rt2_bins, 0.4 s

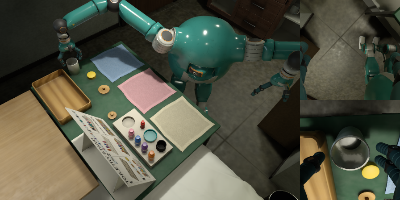R 152 -756 97, 1 0 -100, -76 65 -1, 81, tips 0 -50 145, 12 49 147, -12 49 147. L 331 301 223, 0 0 -100, 0 -100 0, 126, tips 0 75 145, 12 -74 147, -12 -74 147. Base. Camera 1049 -225 1057, -58 -3 -81, -13 99 5

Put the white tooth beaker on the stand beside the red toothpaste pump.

0 128 128 120 128 128 128 89 128 128 128 128 128 128 128 128 128 128 128 128 128 128 128 0 128 128 128 128 128 128 128 128 128 128 128 128
